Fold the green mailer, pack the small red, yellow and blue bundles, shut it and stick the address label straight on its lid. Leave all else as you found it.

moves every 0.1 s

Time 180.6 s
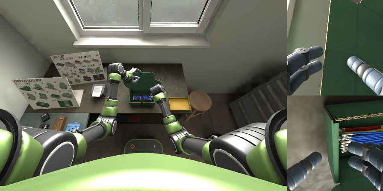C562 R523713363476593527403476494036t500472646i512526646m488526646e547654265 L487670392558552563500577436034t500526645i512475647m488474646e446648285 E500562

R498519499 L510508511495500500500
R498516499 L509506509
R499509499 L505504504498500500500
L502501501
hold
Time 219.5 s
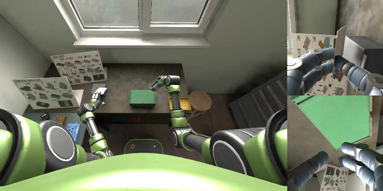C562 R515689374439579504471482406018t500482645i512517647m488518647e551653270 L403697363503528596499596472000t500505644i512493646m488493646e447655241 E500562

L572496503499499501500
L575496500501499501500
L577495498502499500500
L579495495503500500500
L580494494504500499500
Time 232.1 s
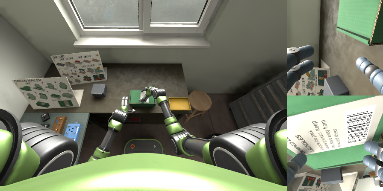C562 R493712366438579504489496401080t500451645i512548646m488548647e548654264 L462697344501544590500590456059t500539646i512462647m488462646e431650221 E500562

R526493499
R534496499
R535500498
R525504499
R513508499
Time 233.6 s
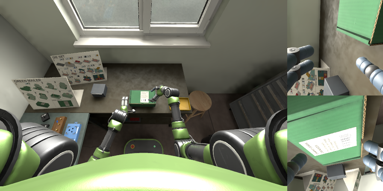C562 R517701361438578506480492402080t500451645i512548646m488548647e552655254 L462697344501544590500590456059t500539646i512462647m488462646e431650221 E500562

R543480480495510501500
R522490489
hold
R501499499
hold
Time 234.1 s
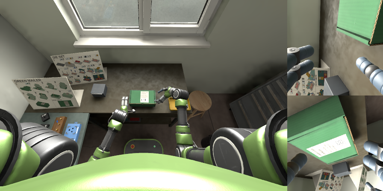C562 R527697356438578508472487405080t500451645i512548646m488548647e552655248 L462697344501544590500590456059t500539646i512462647m488462646e431650221 E500562

hold
hold
hold
hold
hold
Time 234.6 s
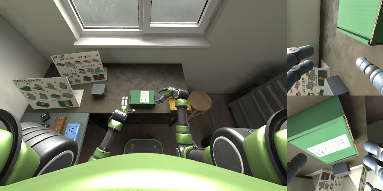C562 R527696356438578508472487405080t500451645i512548646m488548647e552655249 L462697344501544590500590456059t500539646i512462647m488462646e430650221 E500562

hold
hold
hold
hold
hold
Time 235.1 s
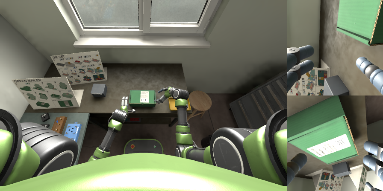C562 R527696356438578508472487405080t500451645i512548646m488548647e552655249 L462697344501544590500590456059t500539646i512462647m488462646e431650221 E500562

done
